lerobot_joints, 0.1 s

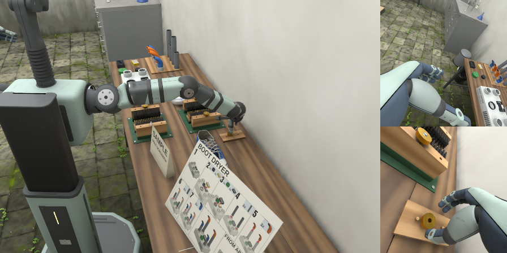R joints 141 75 -48 52 -41 -32 -49, 310 -714 53, 0 0 -100, 100 -7 0, 44, tips 12 11 105, 20 68 105, 6 67 106, -8 34 56. L joints 153 77 73 105 72 -18 18, 479 311 450, 36 -84 -42, -77 -52 38, 81, tips 13 10 103, 18 -89 104, 3 -89 105, -11 -90 102. Torso joints 694. Base. Camera -941 -535 967, 81 1 -59, 2 -100 1
{"right_j1.pos": 141.0, "right_j2.pos": 75.4, "right_j3.pos": -47.8, "right_j4.pos": 51.7, "right_j5.pos": -41.2, "right_j6.pos": -32.2, "right_j7.pos": -48.5, "right_grip.pos": 54, "right_thumb_x.pos": 12.1, "right_thumb_y.pos": 11.1, "right_thumb_z.pos": 104.6, "right_index_x.pos": 20.0, "right_index_y.pos": 67.7, "right_index_z.pos": 105.1, "right_middle_x.pos": 5.5, "right_middle_y.pos": 67.1, "right_middle_z.pos": 105.6, "right_ring_x.pos": -8.3, "right_ring_y.pos": 33.9, "right_ring_z.pos": 55.6, "left_j1.pos": 152.6, "left_j2.pos": 77.0, "left_j3.pos": 73.3, "left_j4.pos": 105.2, "left_j5.pos": 71.9, "left_j6.pos": -18.5, "left_j7.pos": 18.0, "left_grip.pos": 100, "left_thumb_x.pos": 12.6, "left_thumb_y.pos": 10.3, "left_thumb_z.pos": 103.3, "left_index_x.pos": 17.7, "left_index_y.pos": -89.0, "left_index_z.pos": 104.3, "left_middle_x.pos": 3.4, "left_middle_y.pos": -89.5, "left_middle_z.pos": 105.3, "left_ring_x.pos": -10.6, "left_ring_y.pos": -90.1, "left_ring_z.pos": 102.1, "t1.pos": 693.7, "forward.pos": 0.0, "left.pos": 0.0, "turn_left.pos": 0.0}

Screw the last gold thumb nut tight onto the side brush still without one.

{"right_j1.pos": 136.9, "right_j2.pos": 77.9, "right_j3.pos": -41.0, "right_j4.pos": 51.0, "right_j5.pos": -37.6, "right_j6.pos": -32.5, "right_j7.pos": -52.3, "right_grip.pos": 55, "right_thumb_x.pos": 12.2, "right_thumb_y.pos": 10.8, "right_thumb_z.pos": 104.6, "right_index_x.pos": 20.0, "right_index_y.pos": 67.9, "right_index_z.pos": 105.1, "right_middle_x.pos": 5.5, "right_middle_y.pos": 67.2, "right_middle_z.pos": 105.6, "right_ring_x.pos": -8.3, "right_ring_y.pos": 33.9, "right_ring_z.pos": 55.4, "left_j1.pos": 152.6, "left_j2.pos": 77.0, "left_j3.pos": 73.3, "left_j4.pos": 105.2, "left_j5.pos": 71.9, "left_j6.pos": -18.5, "left_j7.pos": 18.0, "left_grip.pos": 100, "left_thumb_x.pos": 12.6, "left_thumb_y.pos": 10.3, "left_thumb_z.pos": 103.3, "left_index_x.pos": 17.8, "left_index_y.pos": -89.0, "left_index_z.pos": 104.3, "left_middle_x.pos": 3.4, "left_middle_y.pos": -89.5, "left_middle_z.pos": 105.3, "left_ring_x.pos": -10.6, "left_ring_y.pos": -90.1, "left_ring_z.pos": 102.1, "t1.pos": 693.8, "forward.pos": 0.1, "left.pos": 0.0, "turn_left.pos": 0.0}
